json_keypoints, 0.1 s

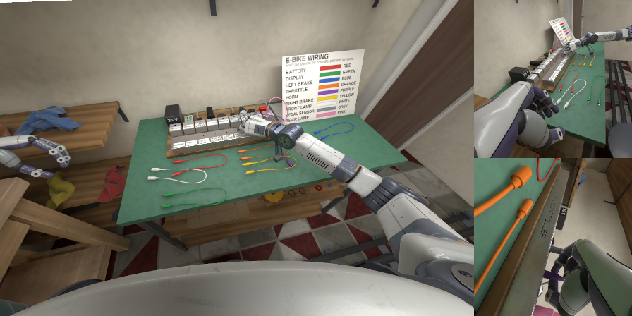R 676 -86 69, 90 9 -42, -4 99 13, 0, tips 15 35 106, 18 56 108, 6 45 63, -11 43 56, -23 42 51. L 389 479 183, -25 -49 -84, -75 64 -15, 24, tips 15 -28 124, 21 -66 125, 4 -66 125, -12 -67 122, -27 -69 109. Base. Camera 123 -4 539, 61 -3 -79, -5 -100 0
{"right": {"points": [568.2, -96.5, 120.0, 676.7, -95.8, 67.8, 675.9, -75.7, 70.4], "thumb": [15.5, 35.3, 105.7], "index": [18.5, 56.4, 108.0], "middle": [6.4, 44.7, 62.7], "ring": [-10.6, 43.4, 56.1], "little": [-22.6, 42.4, 50.9]}, "left": {"points": [419.1, 537.4, 283.4, 372.9, 492.9, 179.7, 405.7, 464.7, 186.4], "thumb": [15.1, -27.5, 124.4], "index": [21.0, -66.2, 125.4], "middle": [4.1, -66.5, 125.0], "ring": [-12.4, -67.2, 121.7], "little": [-27.4, -68.8, 109.3]}, "base": [0.0, 0.0, 0.000]}

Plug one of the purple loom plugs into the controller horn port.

{"right": {"points": [568.5, -97.4, 110.5, 676.5, -96.9, 57.2, 675.8, -76.7, 59.7], "thumb": [20.6, 54.3, 94.4], "index": [22.6, 37.7, 94.8], "middle": [6.4, 44.7, 62.8], "ring": [-10.6, 43.5, 56.1], "little": [-21.6, 42.0, 50.1]}, "left": {"points": [420.2, 537.3, 283.3, 374.1, 492.6, 179.6, 406.7, 464.7, 186.2], "thumb": [15.2, -27.5, 124.4], "index": [21.0, -66.4, 124.7], "middle": [4.1, -65.8, 125.5], "ring": [-12.4, -67.1, 121.7], "little": [-27.3, -68.6, 109.3]}, "base": [0.0, -0.1, 0.000]}
